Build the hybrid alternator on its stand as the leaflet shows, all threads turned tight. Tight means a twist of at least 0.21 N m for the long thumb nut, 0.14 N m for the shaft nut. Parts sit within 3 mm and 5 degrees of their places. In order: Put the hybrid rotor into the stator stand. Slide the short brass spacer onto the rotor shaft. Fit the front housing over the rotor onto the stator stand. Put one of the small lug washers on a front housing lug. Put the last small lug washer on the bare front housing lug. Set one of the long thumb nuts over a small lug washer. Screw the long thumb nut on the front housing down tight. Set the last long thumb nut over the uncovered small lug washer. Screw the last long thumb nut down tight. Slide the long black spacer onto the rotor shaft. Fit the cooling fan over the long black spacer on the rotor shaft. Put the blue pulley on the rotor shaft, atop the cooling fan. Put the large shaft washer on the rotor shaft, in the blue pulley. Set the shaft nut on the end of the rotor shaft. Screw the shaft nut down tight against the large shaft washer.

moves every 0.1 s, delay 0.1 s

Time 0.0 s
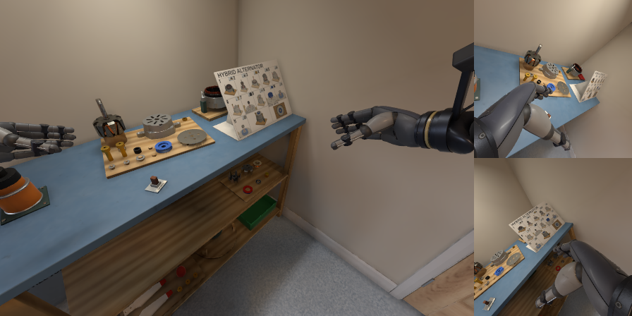C537 R552552340420552530537503593096t515488623i521606624m504606625r487607622l472604602e623589271 L407551329585535539547479414096t515512623i521394624m504394625r487393622l472396602e373597244

hold
Le495495493
Le488486483
Le485480477
Le486478476
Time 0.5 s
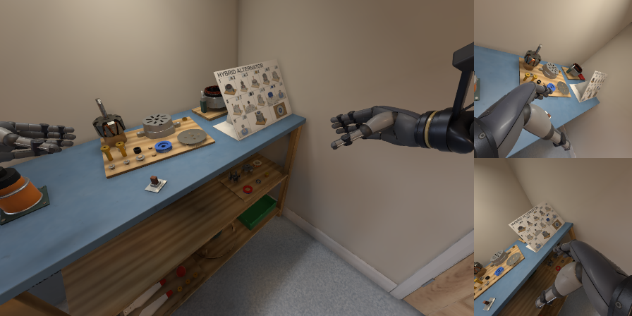C537 R552552340420552530537503593096t515488623i521606624m504606625r487607622l472604602e623589271 L407551329585535539547479414096t515512623i521394624m504394625r487393622l472396602e370594240

Le487477476
Le490479481
hold
hold
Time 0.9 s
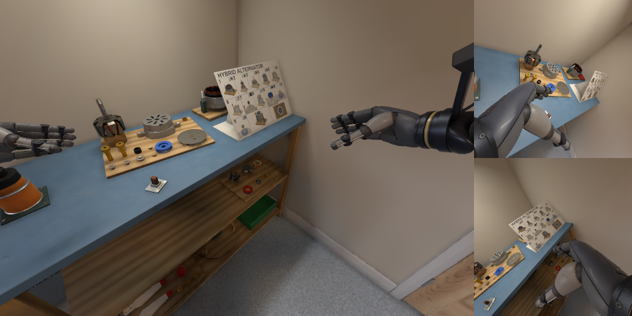C537 R552552340420552530537503593096t515488623i521606624m504606625r487607622l472604602e623589271 L407551329585535539547479414096t515512623i521394624m504394625r487393622l472396602e365585230

hold
Lm500503500
Li498500500m500520498r500513502l500503502
Li496500500m500547483r501546492l502524507
Li495500500m502556459r502562468l506556494
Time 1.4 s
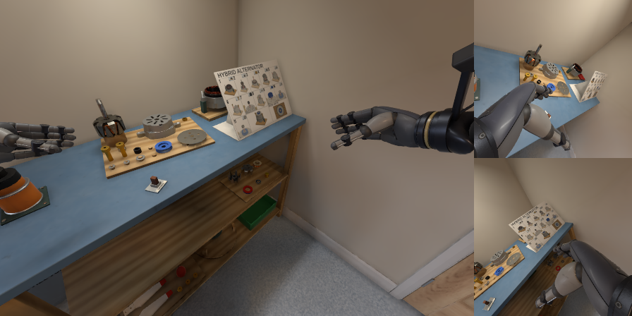C537 R552552340420552530537503593096t515488623i521606624m504606625r487607622l472604602e623589271 L407551329585535539547479414096t515512623i521394624m504399625r487395622l472396602e365584230

Lm502541454r502551450l507562465
Li498500500m502517466r501522456l504540454
Lr501505477l502511463
Ll501500487
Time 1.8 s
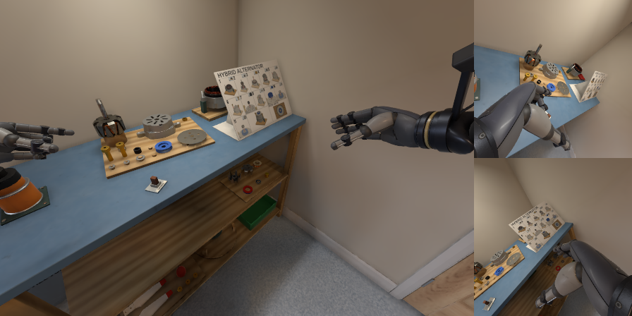C537 R552552340420552530537503593096t515488623i521606624m504606625r487607622l472604602e623589271 L407551329585535539547479414071t515512623i516396624m506456579r490460577l479462576e365584230

Lr501500498l500499496
Rm500497500 Lr500500498l500499497
Ri498500500m500480498r500487501l500497502 Lr500500498
Ri496500500m501453483r500460494l502476507 Lr500500498
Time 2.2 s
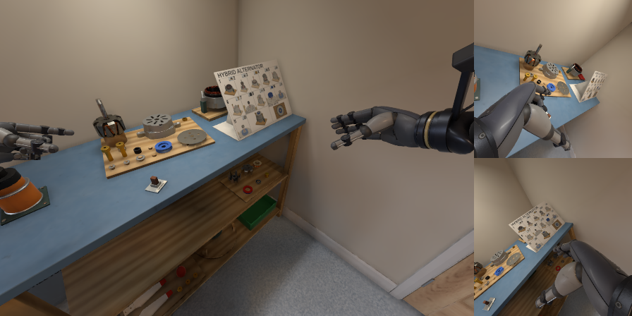C537 R552552340420552530537503593096t515488623i521606624m504605625r487606622l472604602e623589271 L407551329585535539547479414072t515512623i516395624m506457575r490460569l478461560e365584230

Ri495500500m502444459r502439468l506444494 Lr500500498
Rm502459454r503448451l507438465
Ri498500500m502483466r502474452l505460454 Lr500500498
Rr501494473l502489463
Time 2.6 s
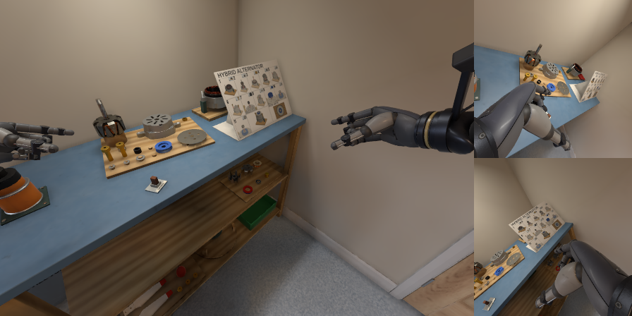C537 R552552340420552530537503593072t515488623i516604624m506545583r490542584l478541586e623589271 L407551329585535539547479414072t515512623i516395624m506457575r490460567l478461559e365584230

Rr500500490l500500487
Rt500501500i499498500r500500497l500501494 Lt500498500i500501500
R499495500t500510501i499490501 Lt500490501i499509501
R496488499t500512501i500489501 Lt500488501i500511501
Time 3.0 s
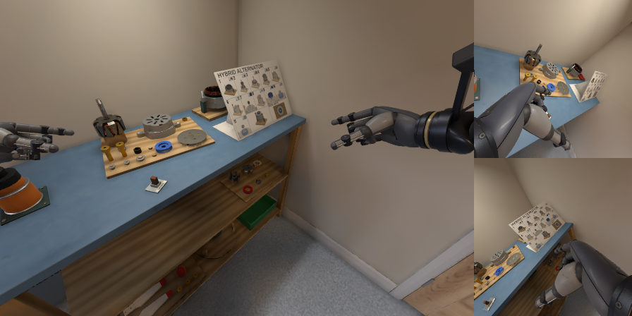C537 R552552340420552530537503593070t515489623i515603624m507543575r490540567l478538561e623589271 L407551329585535539547479414069t515511623i516396624m506457575r490460566l478461559e365584230

R490479498t500515501i500485501 Lt500485501i500516501
R484470498500499499500t500513500i500486500 L500500500t500486500i500514500
R477464498500499498500t500513500i500487500e484471542 L500500501t500487500i500513500
R469462497499499498500t500513500i500488500e473471552 L501499502t500486500i500513500
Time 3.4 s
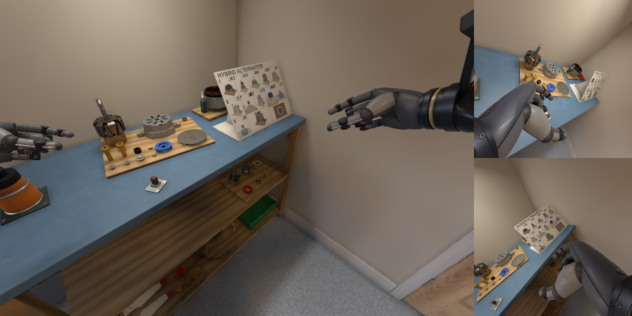C537 R547541339421553530537503593044t515506624i515585625m507543575r490540566l478539560e623580278 L407551329585535539547479414043t515493624i515414625m506457575r490460566l478461559e364584230

R462464496499499497500t500513500i500488500e468467551 Lt500487500i500513500
R459467494500498497500t500510500i500493500e468460541 L501500501t500489500i500510500
R457470493500498496500t500508500i500495500e474454530 L501500501i500505500
R456474494500498496500t500502499i500494499m500500499e475453522 L502499501t500499500i500503500
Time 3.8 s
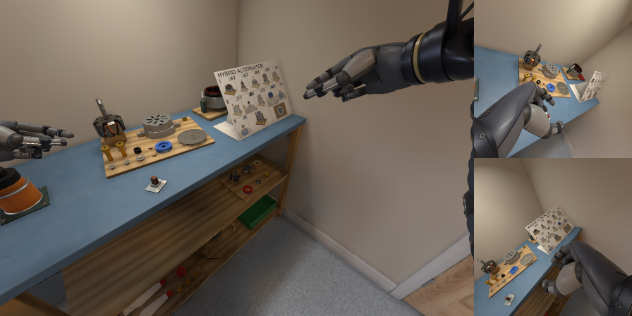C537 R530526337423557527535502594024t515520624i515573625m507543575r490540566l478539559e610565299 L408551330585535539547479415021t515479624i515428625m506457575r490460566l478461559e364583230

R454478494500497496500t500498500i500499500e473455518 Li500501500
R452480494499497496500t500503499i500496499e472455514 L501499501t500494499i500508499m500500498r500499499
R451482494499497495500t501517497i502485497m500500498r500501498l501501498e467457512 L501500502t500499500i500501500m500500499r500499500
R451485493499497494500t500503500i500500501m499500500r500501500l501500500e466459508 L502500502t500492499i500507499m500500499r500500499l500500499
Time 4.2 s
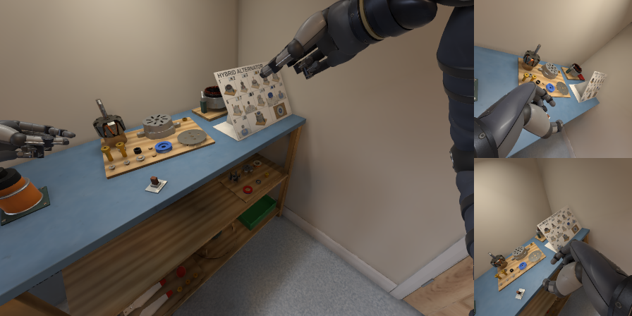C537 R509517334426563524531501595019t515522624i515569625m507543574r490540566l478539559e597544307 L408551330585535539547479414016t515476624i516432625m506457574r490460565l478461559e364583231

R451487494499497494500t500498501e463462506 L502499502t500502500i500497500m500500501r500500501l500500501
R451487494500497494500i499509502r500500501l500500501e458468506
R450488494499496494500m500500501 L501499501
R449490494499496493500 L502499502
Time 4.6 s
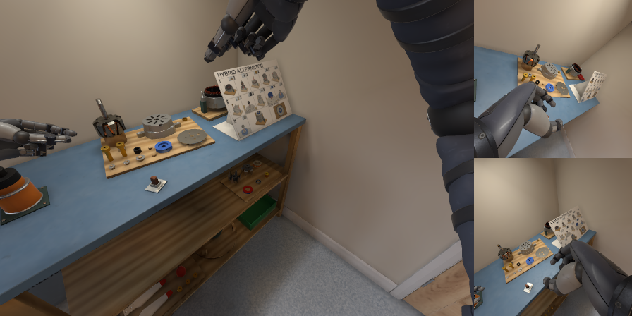C537 R487511331432571519527499596018t515524624i515570626m506543574r490541566l479539559e580527311 L409551331585535539547479414017t515476624i516431625m506457574r490460566l478461560e364582231

R449491494499496492500 L502499502
R450491494499496492500e456470490 L501500502
R451491494498495492500e463463480 L501499501
R453490494499495491500e461468478 L502499501
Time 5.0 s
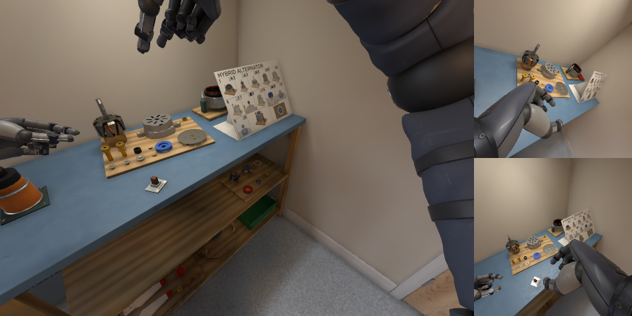C537 R465508328441579513520499598019t515524624i515570626m506543574r490541566l479539559e558515309 L410551332585535539547479415018t515477624i516430625m506457574r490460566l478461560e364581232

R462491495499496492500e461480483 L502499501
R473493497499497494500e470490488
R486496499499498497500e483496493
hold
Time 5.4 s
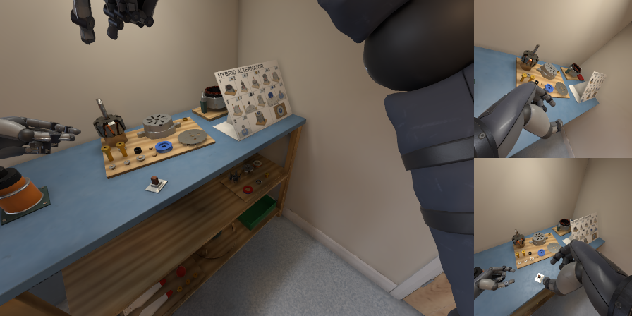C537 R450505325450586509514499599019t515524624i515570626m506543574r490541566l479539559e542505301 L410550333585534539547479414018t515477624i516430625m506457574r490460566l478461560e364581233

R501499500
hold
R500500500
R500498500 L500498500
